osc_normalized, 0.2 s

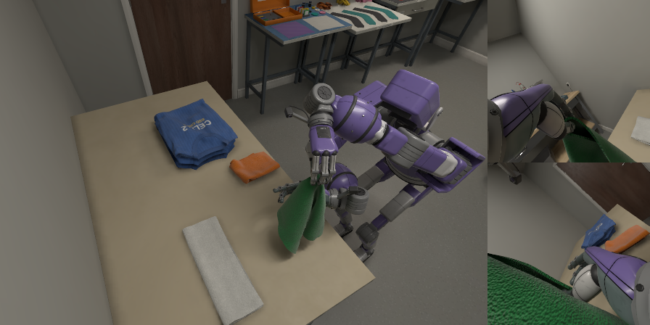R 689 43 980, 100 4 -7, 4 -100 0, 34, tips 15 32 123, 21 98 126, 4 64 125, -12 75 122. L 667 103 1143, 25 43 -86, -43 -75 -50, 0, tips 15 -42 122, 21 -57 125, 4 -56 124, -12 -53 122. Base. Camera 1061 418 1697, -34 -60 -73, -88 48 2

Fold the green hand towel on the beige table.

[0.000, 0.000, 0.000, 0.000, 0.000, 0.000, 0.28, 0.000, 0.000, 0.000, -0.003, -0.058, 0.002, 0.000, 0.000, 0.000, 0.000, 0.024, 0.005, 0.000, 0.000, 0.000, 0.000, 0.000, 0.000, 1.00, 0.000, 0.000, 0.000, 0.000, 0.000, 0.000, 0.000, 0.000, 0.000, 0.000, 0.000, 0.000, 0.000, 0.000, 0.000]
